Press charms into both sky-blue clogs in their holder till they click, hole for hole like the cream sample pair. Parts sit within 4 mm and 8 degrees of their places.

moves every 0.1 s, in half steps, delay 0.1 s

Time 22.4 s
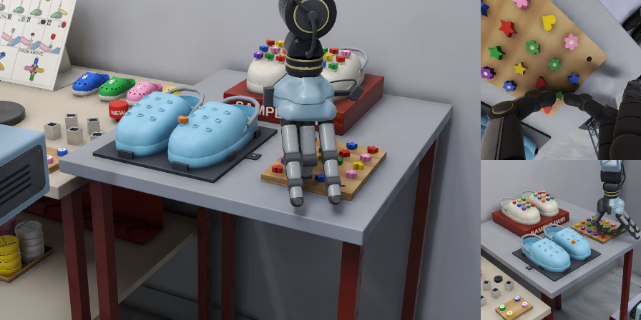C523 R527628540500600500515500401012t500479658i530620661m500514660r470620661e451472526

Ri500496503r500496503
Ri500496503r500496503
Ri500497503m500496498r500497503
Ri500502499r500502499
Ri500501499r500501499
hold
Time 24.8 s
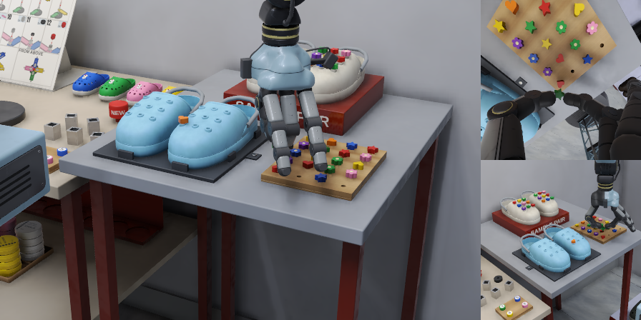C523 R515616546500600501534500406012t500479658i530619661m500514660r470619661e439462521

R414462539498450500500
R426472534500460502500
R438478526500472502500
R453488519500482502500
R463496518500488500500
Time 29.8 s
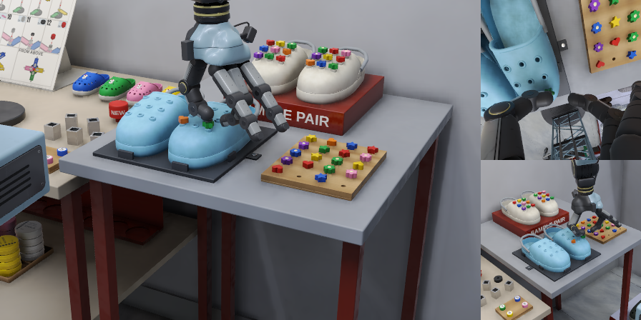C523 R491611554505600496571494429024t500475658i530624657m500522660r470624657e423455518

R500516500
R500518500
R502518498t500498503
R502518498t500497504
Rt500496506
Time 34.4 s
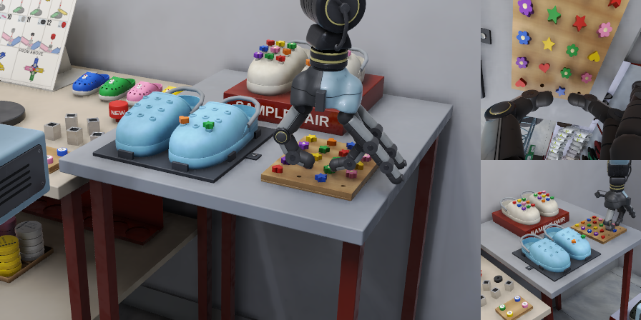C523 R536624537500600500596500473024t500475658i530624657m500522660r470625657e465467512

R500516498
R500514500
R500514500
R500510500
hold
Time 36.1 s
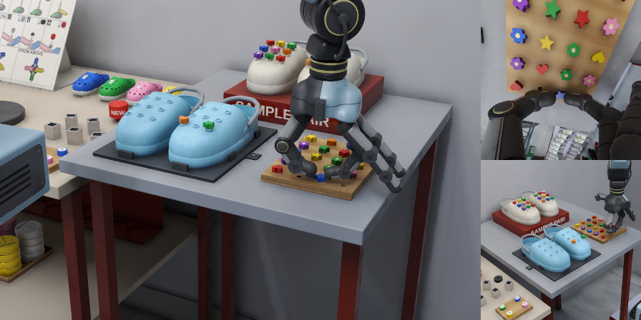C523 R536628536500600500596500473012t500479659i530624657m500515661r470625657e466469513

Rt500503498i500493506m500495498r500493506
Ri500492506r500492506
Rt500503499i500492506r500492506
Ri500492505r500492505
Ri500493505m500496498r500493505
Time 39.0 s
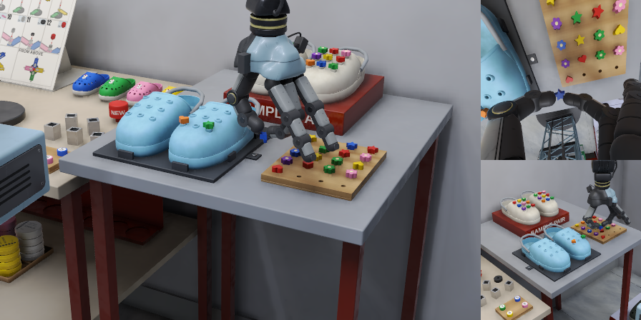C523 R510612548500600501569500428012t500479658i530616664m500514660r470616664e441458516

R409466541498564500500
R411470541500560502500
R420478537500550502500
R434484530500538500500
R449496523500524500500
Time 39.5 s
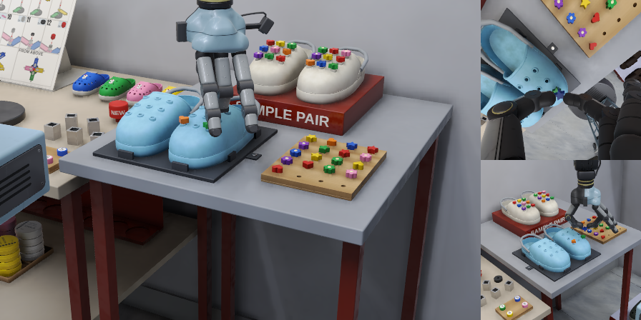C523 R489605557500600500525500403012t500479658i530616664m500514660r470616664e418454518

R461506518500514502500
R475514511500506502500
R488516505
R494512502500500500500
R498508500
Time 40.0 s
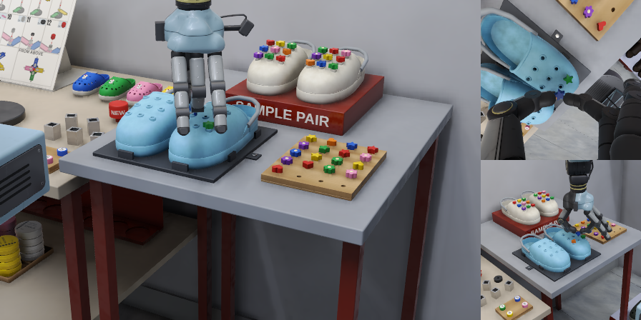C523 R481607561500600500516500401012t500479658i530616664m500514660r470616664e411455520

R500504500
hold
hold
hold
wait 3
R502506500
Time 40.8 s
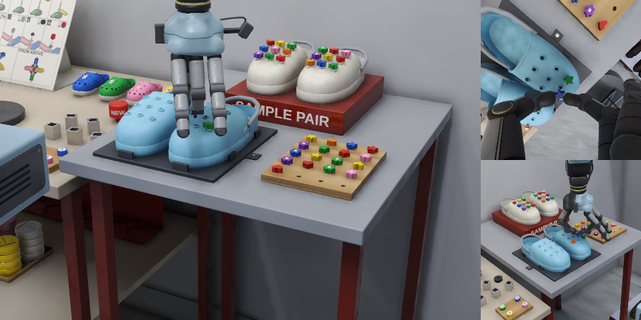C523 R481608561500600500516500401012t500479658i530616664m500514660r470616664e411456520

R502510500
R502514498500498500500
R502512498
R500510498
R500508500
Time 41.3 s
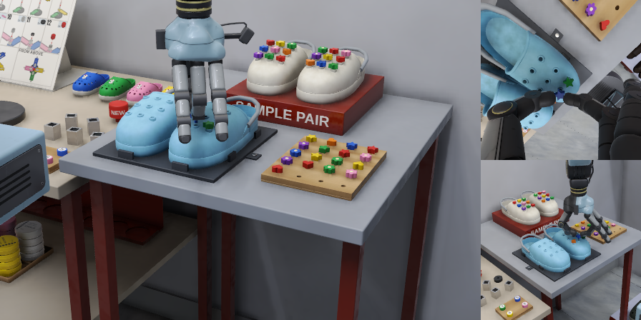C523 R482610560500600500517500401012t500479658i530616664m500514660r470616664e412457521

R500508500
R500510500
R500510500
R500506500
R500502500
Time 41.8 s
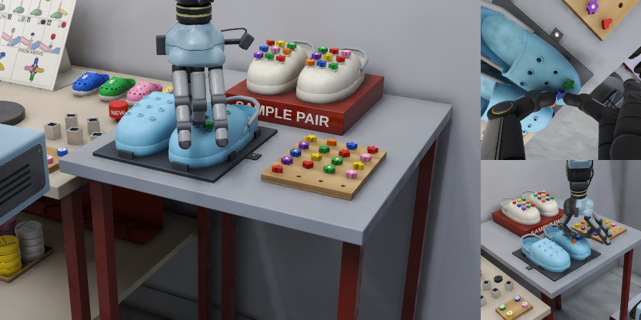C523 R482613560500600500517500401012t500479658i530616664m500514660r470616664e413458523

R500502500
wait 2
R500500500t500501499i500502499m500498499r500502499
Rt500500501i500501500m500499500r500499500
Rt500499500i500499500m500501500r500499500
hold
Rt500498500m500502500r500501500
R500498500t500498500i500502498m500502500
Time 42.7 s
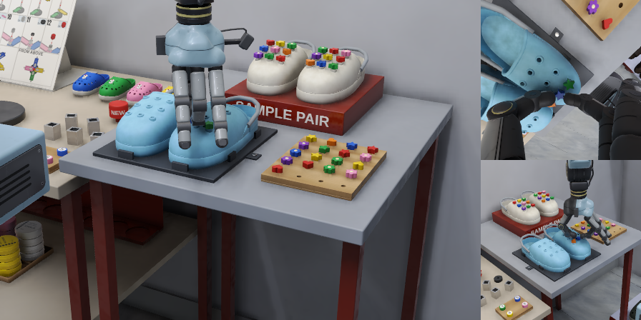C523 R482613561500600500517500401013t500478658i530612667m500515660r470615664e413458523

Rt500495500i500503498m500507500r500502499
R500496500t500496500i500513489r500504496
R500496500t500499500i500513490m500505500r500505495
R500492498r500505496
R500490492496500500500i500509492r500505496
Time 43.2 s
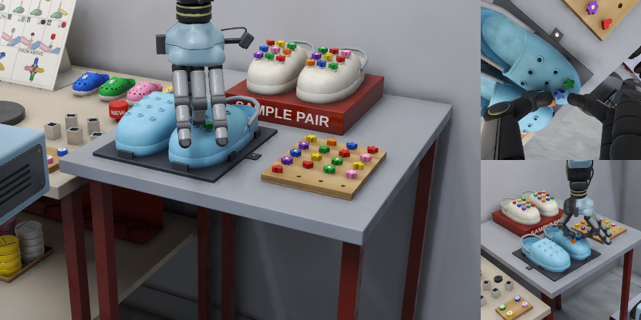C523 R482612561500600500517500401024t500474658i530617664m500521660r470617664e413458522

R503490486494500500500i500505496r500505496
R503494480492500498500i500504497r500505496
R505498476492500498500i500502498
R503504480492500500500r500503497
R503508490i500501499
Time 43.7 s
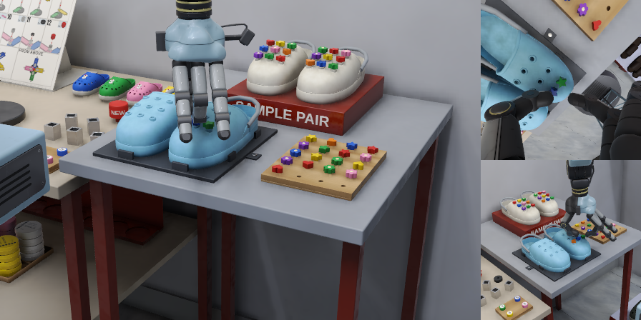C523 R482610557501600496517496402024t500475658i530624658m500522660r470622659e410457522

R502514496r500503497
R500516498i500503497r500504496
R500518498
R500522498
R498524498t500497503
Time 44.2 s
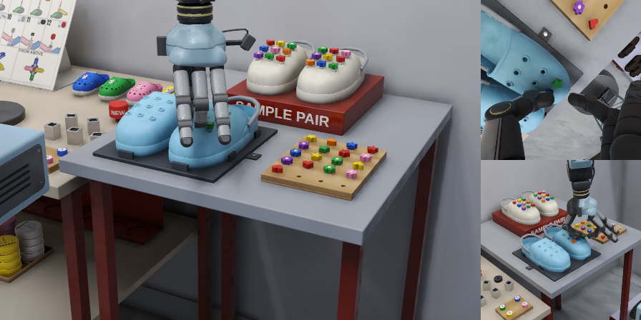C523 R483612555501600494517494402021t500478656i530623659m500522660r470622659e411459524

R498524498
R498522498496500500500t500494506
Rt500493507
Rt500492509
Rt500491509
Rt500490510
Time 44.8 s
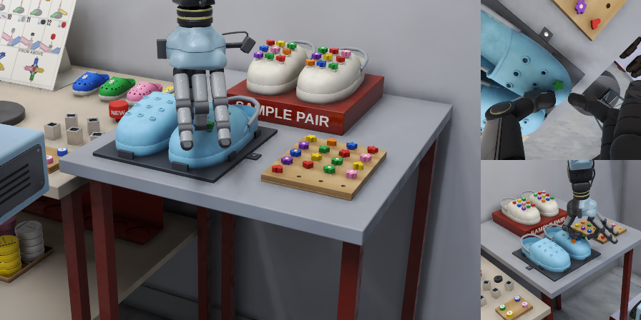C523 R483613556501600495517495402019t500480653i530622659m500522660r470622659e412459524

R498510496t500489511
R498492496t500488512
R506480496t500487511
R520476499496498500500
R548482495498492500500
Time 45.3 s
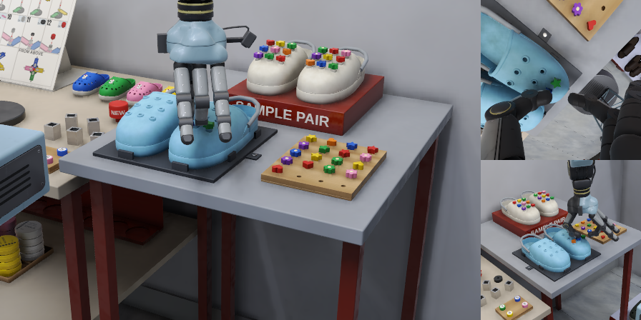C523 R483610555501600494517494402029t500470663i530622659m500522660r470622659e411458523

R579494491502482500500t500503497
R603510486504474500500t500507494e571522514
R613520487504468502500t500508494e583530517
R613526487504466502500t500505496e593532512
R611528487506468502500
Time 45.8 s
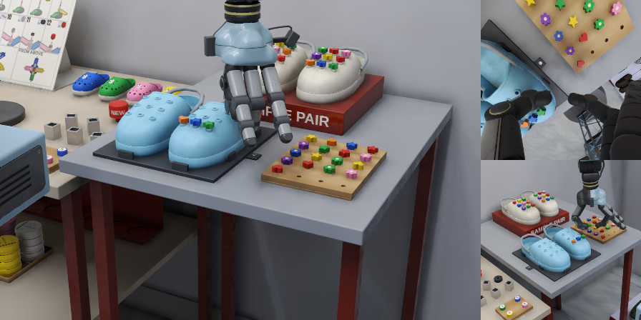C523 R505611553501600496536496407026t500473659i530622659m500522660r470622659e424461525

R603532486506470500500
R587532489504476500500
R569530492504484500500
R550528495504490500500
R532528496502494500500
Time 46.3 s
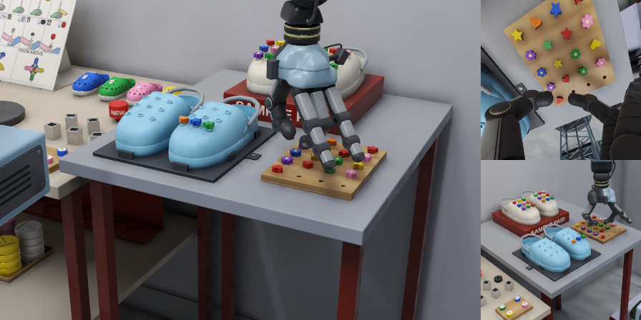C523 R528619550500600499555500416024t500475658i530622659m500522660r470622659e446469525

R518524497
R508520498
R504514500
R500508500
hold
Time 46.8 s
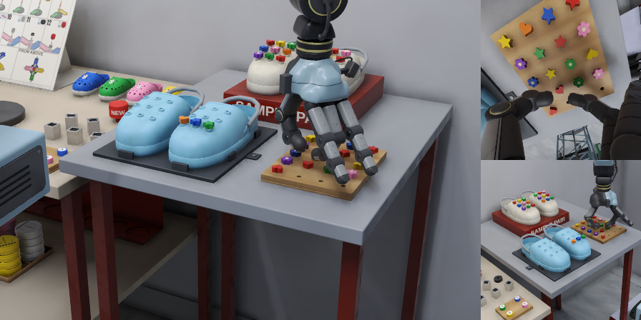C523 R531624550500600500557500418024t500475658i530622659m500522660r470622659e452473526

hold
R500500500
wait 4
R500506500
R498512500
R498516500
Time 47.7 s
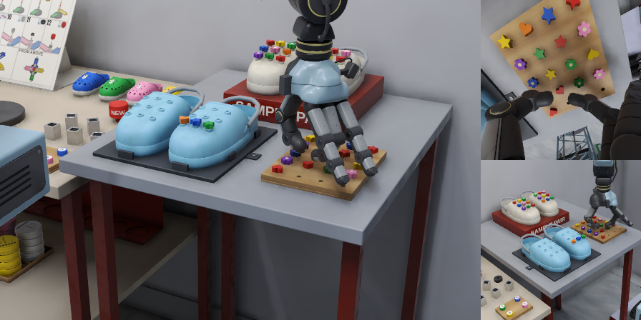C523 R531624550500600500557500418024t500475658i530622659m500522660r470622659e452474526

R500514500
R502512500
R502510500
R500506500
hold
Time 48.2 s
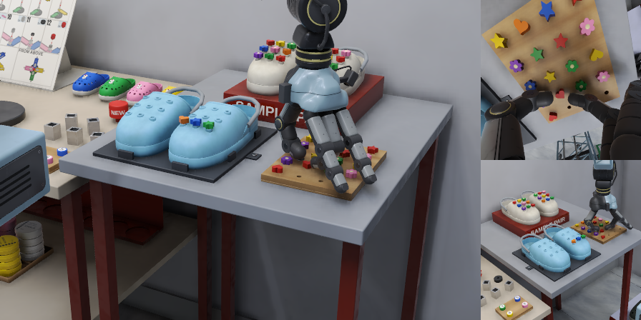C523 R531628550500600500556500417024t500475658i530622659m500522660r470622659e454476527

hold
Ri500502498m500498500r500503497
Rt500504500m500495500
Rm500495500
Rt500505500m500495500r500503497
Rt500504500m500495500
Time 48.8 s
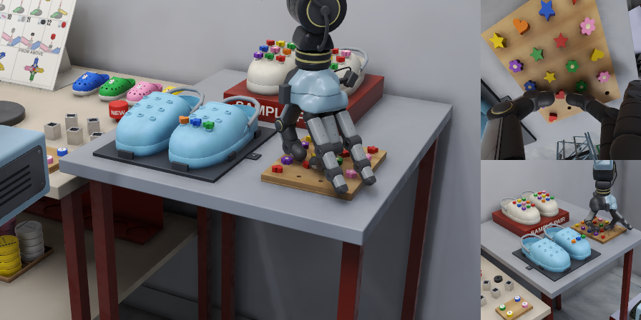C523 R531628550500600500557500418017t500478658i530621660m500518660r470621660e454476527

Rt500504500m500495500
Rt500504499m500495500
Rt500504499m500495500
Rt500501498m500497498r500503497
Rt500501498i500499501m500496497r500499500
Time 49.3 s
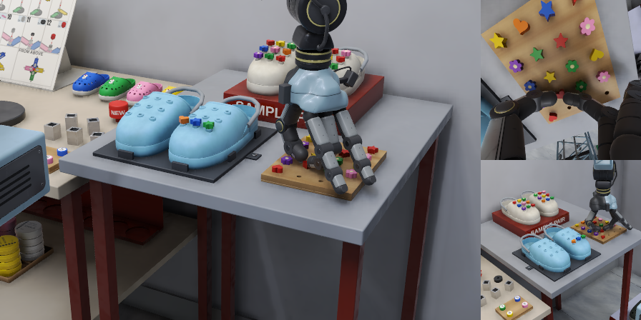C523 R531628550500600500557500418009t500481659i530621660m500513661r470620661e454476527

Ri500496503r500497502
Rt500504498i500495504m500495498r500497502
Ri500496503
Ri500494504r500502499
hold
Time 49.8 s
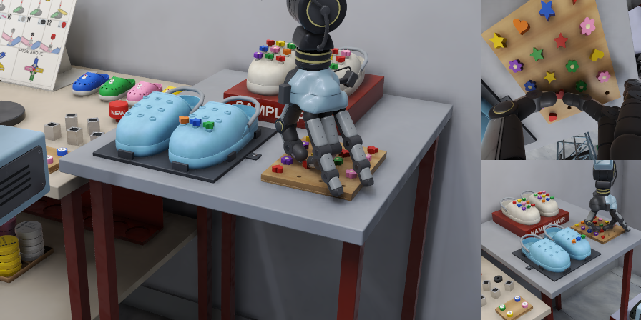C523 R531628550500600500557500418009t500481658i530616664m500513660r470611668e454476527

Ri500495504r500503498
Rt500503499i500503498
Rr500501499
Ri500502499r500501499
Ri500503498
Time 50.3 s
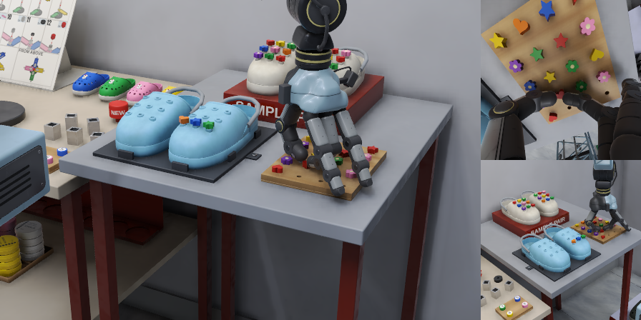C523 R531628550500600500557500418009t500481658i530614666m500513660r470613667e454476527

Ri500503498r500501499
Ri500501499
Ri500501499r500501499
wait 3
R500498500
R500494500
R500488500
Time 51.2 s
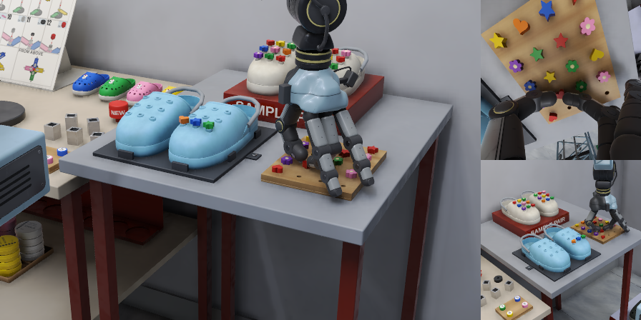C523 R531628550500600500557500418009t500481659i530618663m500513660r470608670e454476527

R498482500
R490472503
R477464509500502500500
R457456517500508500500
R436452524500512500500
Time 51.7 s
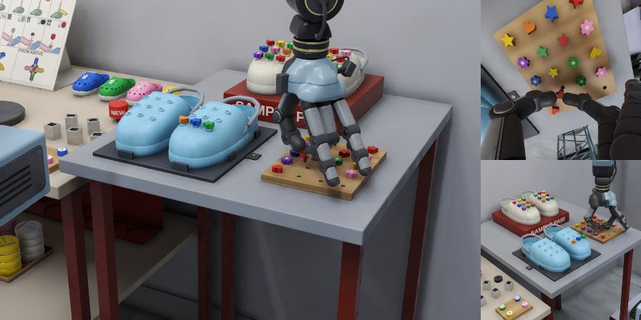C523 R529623551500600500556500417009t500481659i530618663m500513660r470608670e450472526

R414448533500518500500
R402446536500520500500
R402452538500522500500
R412460535500520500500
R426468530498516500500
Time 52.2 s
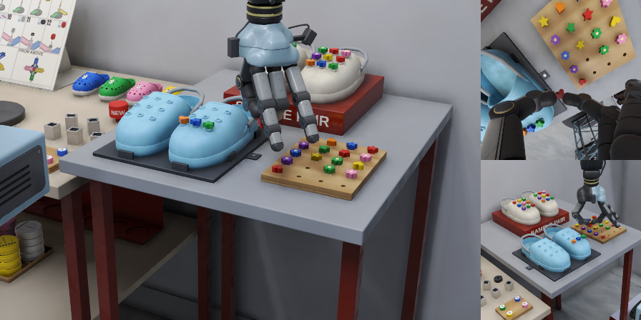C523 R509610558501600501543500410009t500481659i530618663m500513660r470608670e431462524

R436476524498510502500
R451486519500508502500
R463494514
R473502510500502500500
R482506507
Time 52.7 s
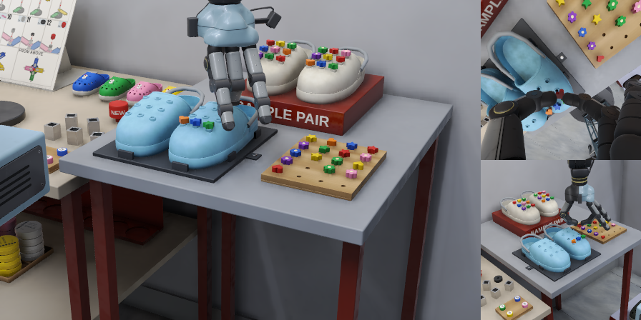C523 R494605564500600500534500406009t500481659i530618663m500513660r470608670e418458522

R490510503
R498508500
hold
hold
hold
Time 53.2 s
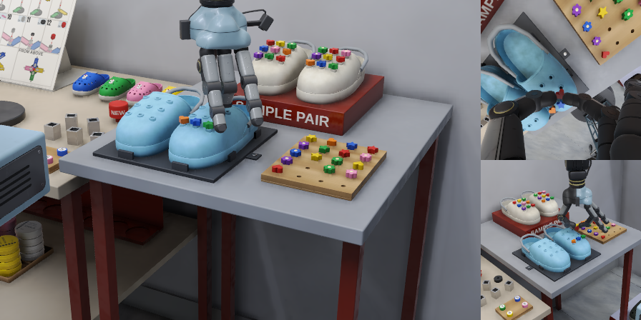C523 R491606565501600500534500406009t500481659i530618663m500513660r470608670e417458523

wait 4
R500504500
R502510500500496500500
R502514500
R502512500
R500510500
R500508500
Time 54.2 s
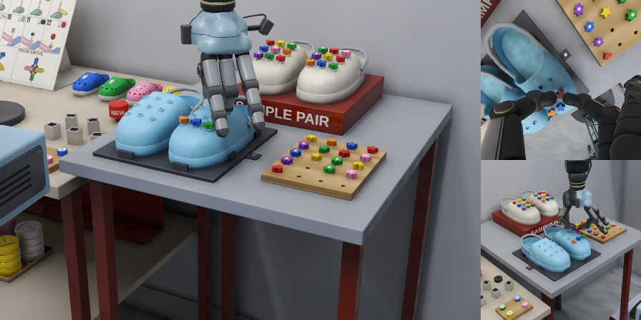C523 R492608565500600500535500406009t500481659i530618663m500513661r470608670e418459524

R500510500
R500510500
R500508500
R500506500
hold
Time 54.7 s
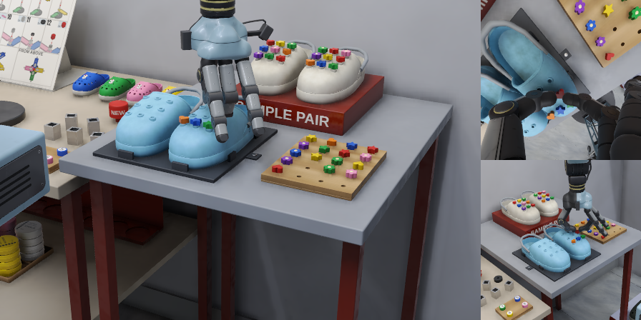C523 R492611565501600500535500407009t500481659i530618663m500513661r470608670e419461525

hold
Rt500502499i500501499m500498499r500501499
R500500500t500500501i500499500m500499500r500501500
Rt500499500i500500501m500501500
hold
